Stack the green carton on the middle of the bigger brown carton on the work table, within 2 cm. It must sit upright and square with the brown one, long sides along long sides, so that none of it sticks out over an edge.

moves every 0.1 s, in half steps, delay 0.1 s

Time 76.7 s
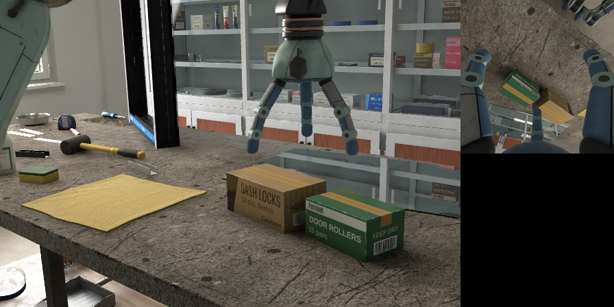C512 R529541448500600500425500566142t500418647i571541647m429541647e444476428

hold
Rt500498499i502501499m498501499
Rt500490495i509505495m491505495
Rt500481488i517510489m483510489
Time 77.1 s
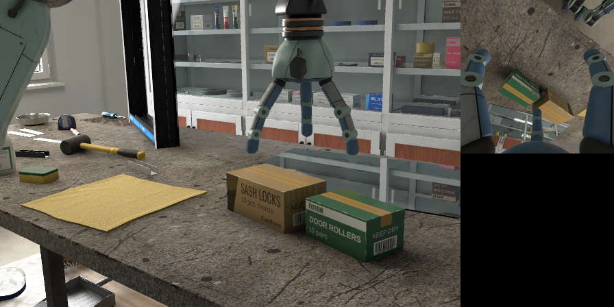C512 R529541448500600500425500566142t500417646i572541646m428541646e444476428

Rt500478483i521512484m479512484
Rt500483485i517510486m483510486
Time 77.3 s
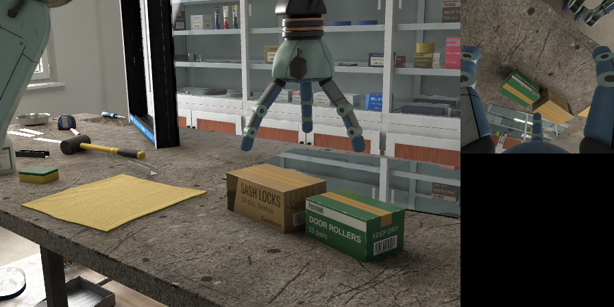C512 R529541448500600500425500566142t500404638i583548640m417548640e444476428

Rt500491491
Rt500497497
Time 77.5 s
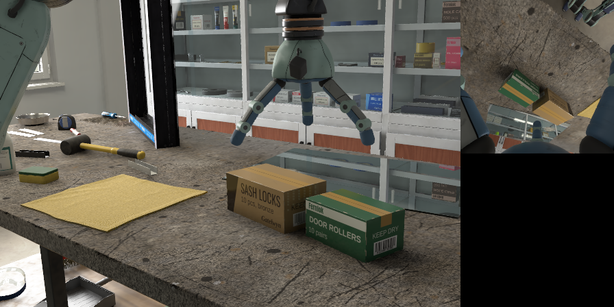C512 R529541448500600500425500566142t500393628i593554631m407554631e444476428

hold
hold
R500492500
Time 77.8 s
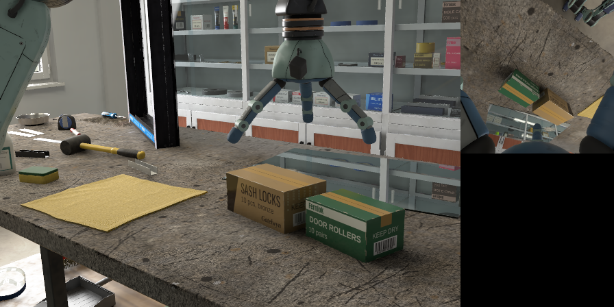C512 R529541448500600500425500566142t500392627i596555629m404555629e444476428

R502476501e500478500
R502460501501500498500e500454500
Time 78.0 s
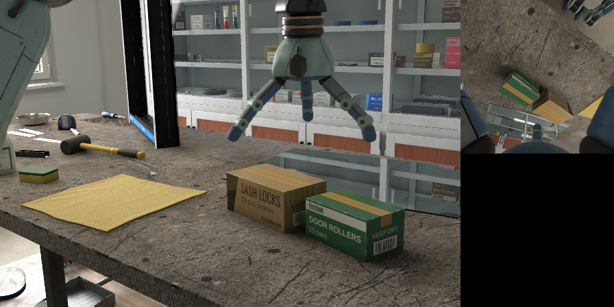C512 R529540448500600500425500566142t500392627i596555628m404555628e444476428

R504454505e498442499
R503468504e503446499
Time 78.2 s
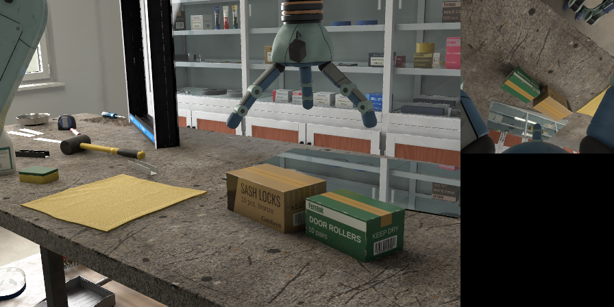C512 R529534448501600501425501566142t500392627i596555628m404555628e444472428

R498484499499500502500e503462499
R496498495
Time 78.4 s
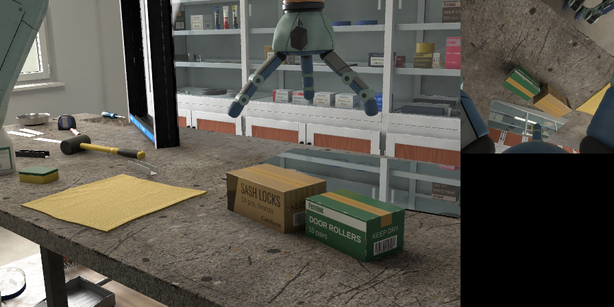C512 R530530448501600500425500566142t500392627i596555628m404555628e444466428

hold
hold
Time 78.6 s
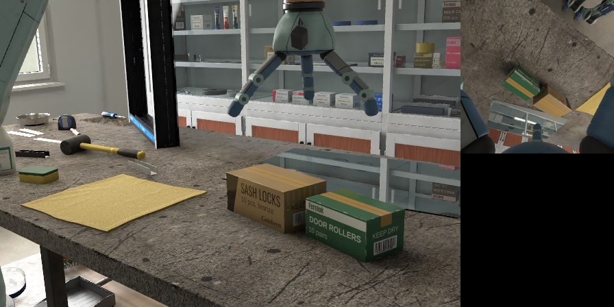C512 R529532448500600500425500566142t500392627i596555628m404555628e444463428

hold
hold
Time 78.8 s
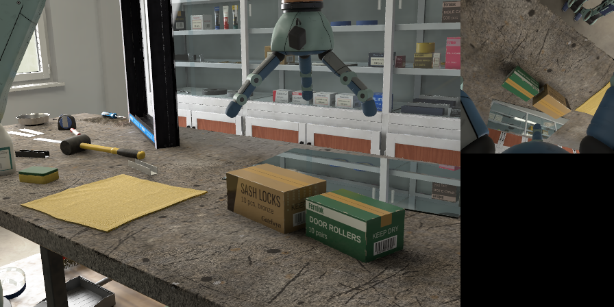C512 R529531448501600500425500566142t500392627i596555628m404555628e444464428

R508504511499508502500t500511510i489494508m511494508
R511510517499516502500t500513511i488493509m512493509
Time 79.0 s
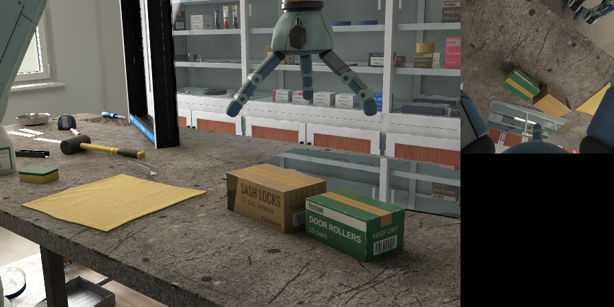C512 R529531448500600500426500567142t500392628i595555629m405555629e444464428

R518514526500526500500t500512509i490494507m510494507
R525518534500536500500t500506504i493496505m507496505
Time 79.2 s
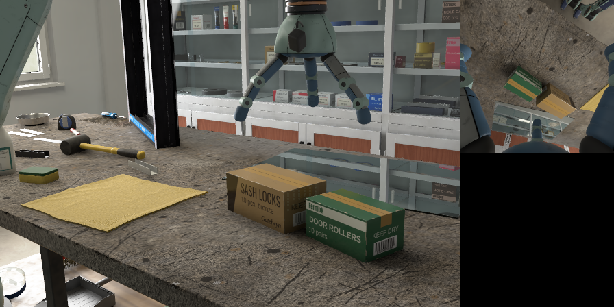C512 R531532450500600500431500572142t500402637i586550636m414550636e446465429

R532524542502544501500t500509505i492495504m508495504
R535528549502550501500t500501501i497499502m503499502
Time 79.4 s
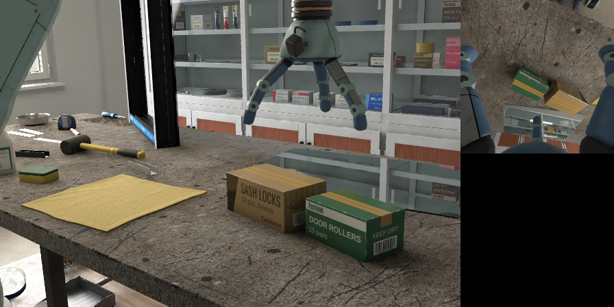C512 R534535454499600500443500582142t500406639i583548638m417548638e449467431

R534530550502552501500t500506503i489494506m511494506
R534530550503552499500t500497499i503502499m497502499
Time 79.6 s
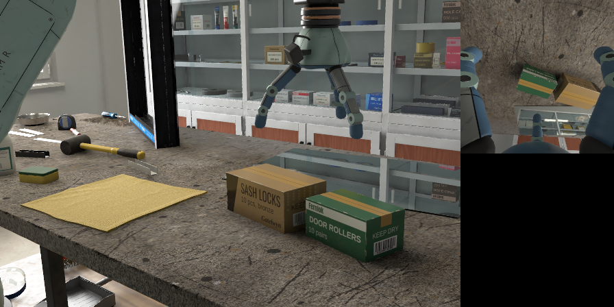C512 R538538460499600500460499592142t500409641i579546640m421546640e454470433

R535532549503552499500i503501499m497501499
R534532546502552501500t500496498
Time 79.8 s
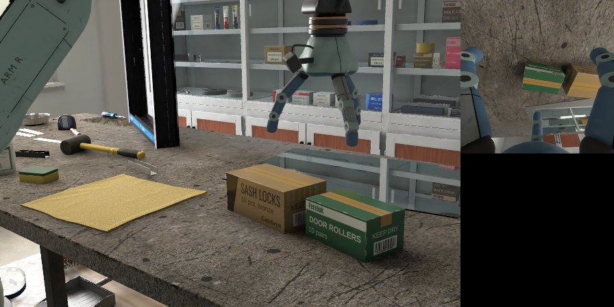C512 R541541465499600501479499598142t500409641i578545641m422545641e459474436

R533534548502552501500
R531534547503552499500
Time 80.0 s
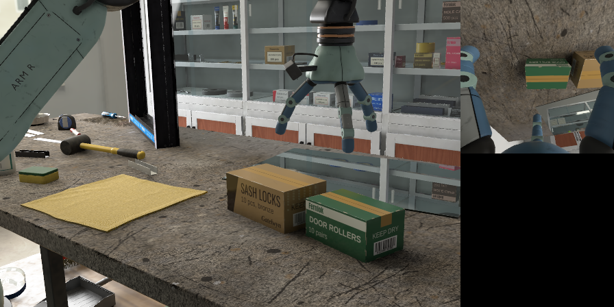C512 R545545470499600502499498600142t500407640i581546640m419546640e463478439

R531536547503552499500
R532538545503550499500
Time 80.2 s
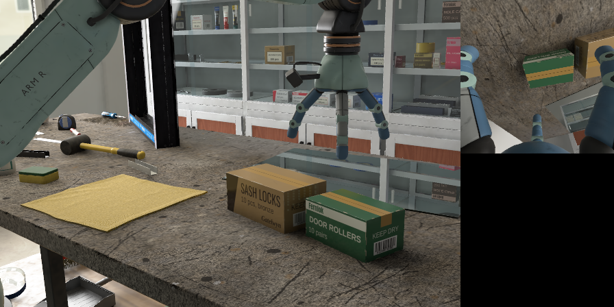C512 R549549476499600503519498598142t500406639i581546640m419546640e468483441

R532542545503552499500
R530542541501552498500
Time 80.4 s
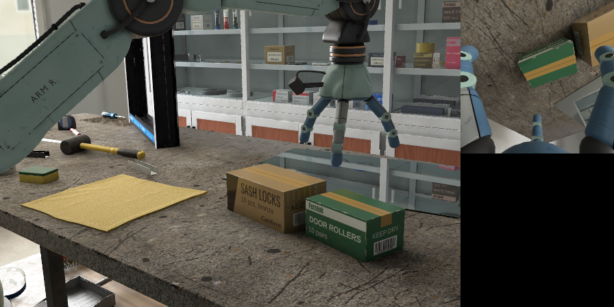C512 R552553481500600503538497593142t500406639i581546640m419546640e472488444

R526542539501552498500
R526546539503550499500
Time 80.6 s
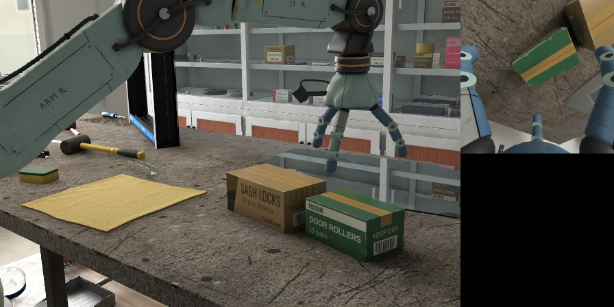C512 R556558485501600503555497583142t500406639i581546640m419546640e475493447

R523546533504546497500
R520544527502542496500
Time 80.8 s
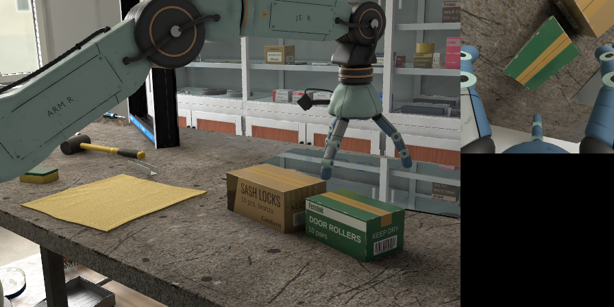C512 R558563489501600504570496572142t500406639i581546640m419546640e478499450

R515538522501532498500
R512534516500522500500
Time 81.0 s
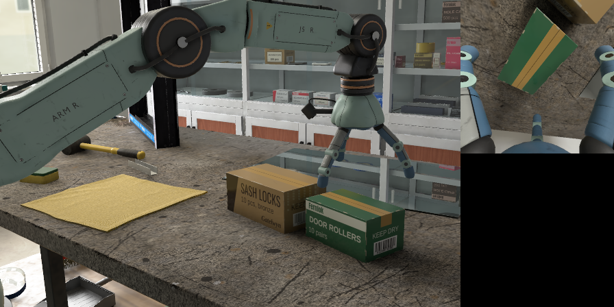C512 R560568492503600504580495560142t500406639i581546640m419546640e480503451

R509528509501512498500
R503520506
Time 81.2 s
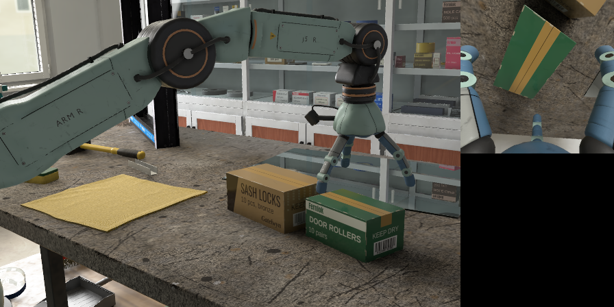C512 R562571493503600504584495554142t500406639i581546640m419546640e481507453

R501510503
hold
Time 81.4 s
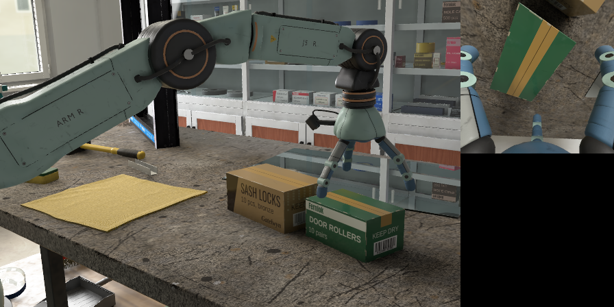C512 R562573494504600504584495554142t500406639i581546640m419546640e481507453

hold
hold
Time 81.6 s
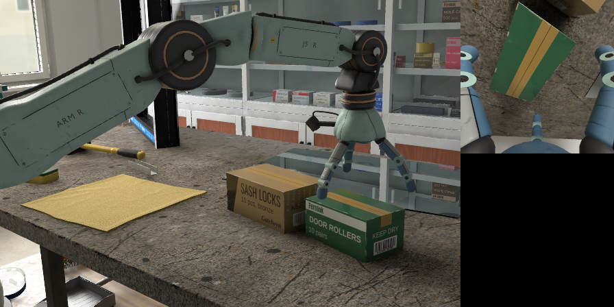C512 R562573494504600504584494554142t500406639i581546640m419546640e481508453

R505508498
R510518499
R508530498
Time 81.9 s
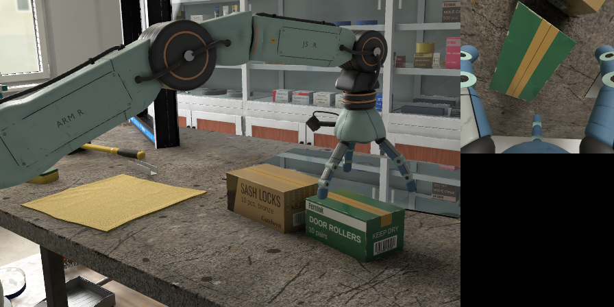C512 R562574494504600504584494554142t500406639i581546640m419546640e482508453

R503540499t500506504i495497503m505497503
R500540500
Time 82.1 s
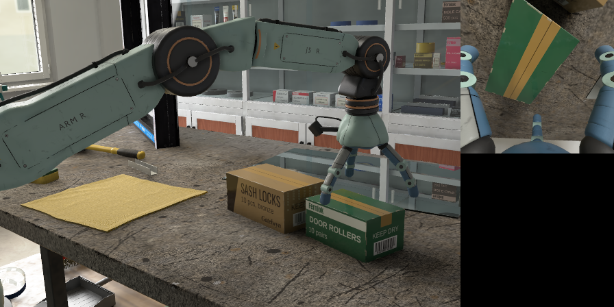C512 R563577494504600504584495554142t500406639i581546640m419546640e483510453

R498534499t500511506i491495506m509495506
R498526499t500511504i491495505m509495505
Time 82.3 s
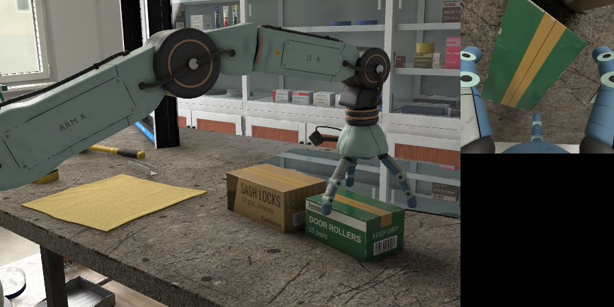C512 R563582494504600504584495554142t500411642i578544642m422544642e483511453

R498518499t500504501i501501500m499501500
R498508499t500503501i493496503m507496503
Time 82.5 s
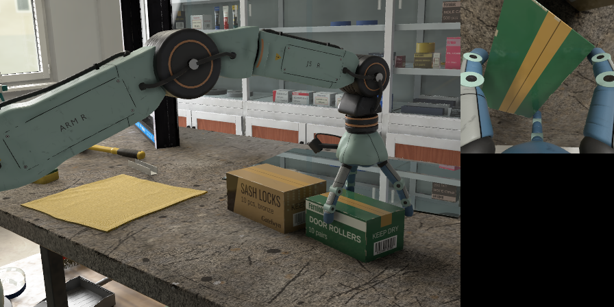C512 R563585493504600504584495554142t500418646i573542645m427542645e483511453

Rt500497500i496498501m504498501
R500500500t500500501i497499501m503499501
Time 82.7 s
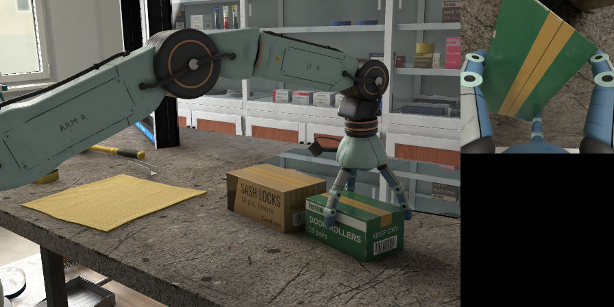C512 R563586493504600504584495554142t500419646i572542645m428542645e483511453

Rt500504500i496498500m504497500
Rm504497500
Rt500499500i496498500m504497500
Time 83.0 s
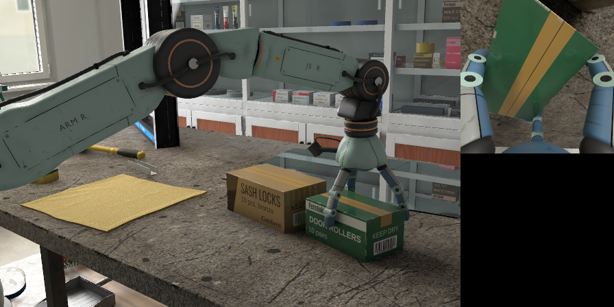C512 R563586493504600504584494554142t500419646i568539647m432540647e483511453

Ri496498500m504497500
Ri496497500m505497501
Ri496497500
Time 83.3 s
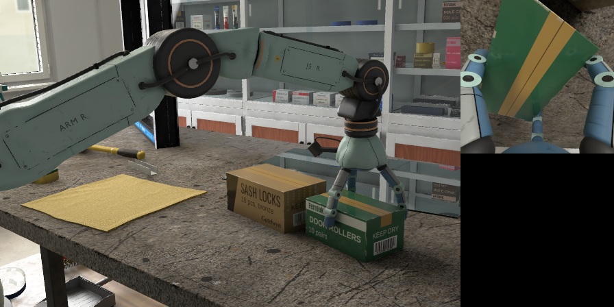C512 R563586493504600504584494554136t500417646i562536647m437537646e483511453

R500500500i496497500m505497501
Ri501500500m504497500
Rt500502501m504497500
Rm504496500
Rm504496500
Rm505495500
hold
Rm505495501
Rm506494501
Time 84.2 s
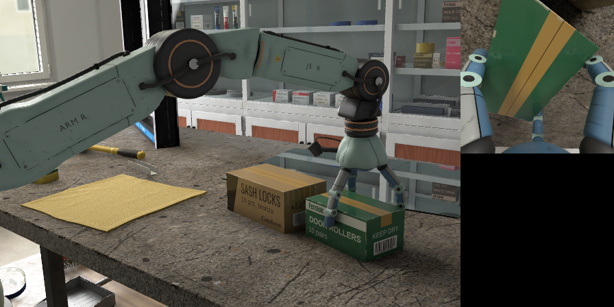C512 R563586493504600504584494554133t500417646i563537646m443535646e483511453

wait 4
Rm501497501
Rt500514504i485491503m516488502
Rt500526505i470482501m530480499
Rt500534505i462477498m539474494
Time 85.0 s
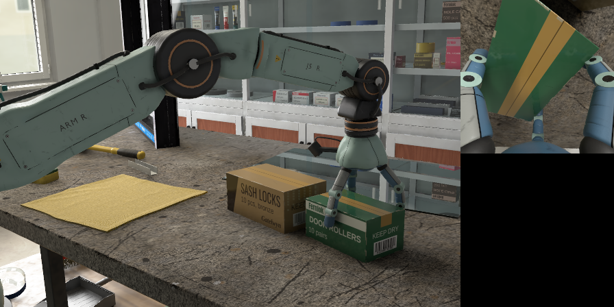C512 R563586493504600504584494554129t500418647i560536647m444535646e483511453

Rt500532504i471477497m531473494
R500500500499502502500t500530504i482476498m521472495
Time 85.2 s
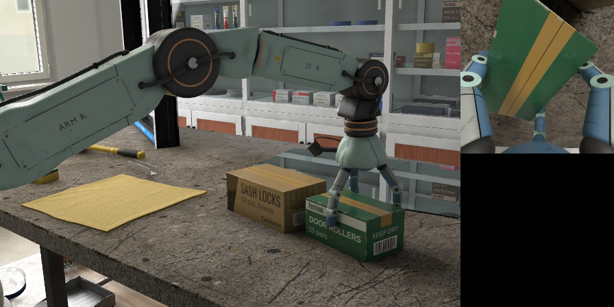C512 R563586493504600504584494554110t500423647i545535648m458535647e483510453

Ri488474499m515470496
Ri489474499m514469496
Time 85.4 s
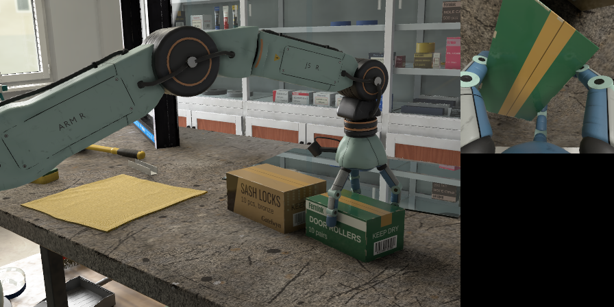C512 R563586493505600505584494554106t500423647i542535648m462535646e483510453

Ri490473498m513469496
R500490500i491473498m512468496
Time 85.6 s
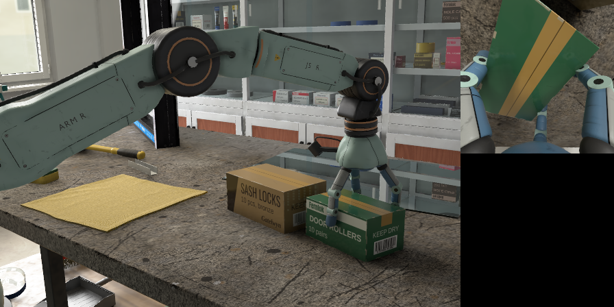C512 R563586493505600505584493554108t500421646i542534648m462535647e483510453

R499478502i492473498m510468496
R497454501499500502500
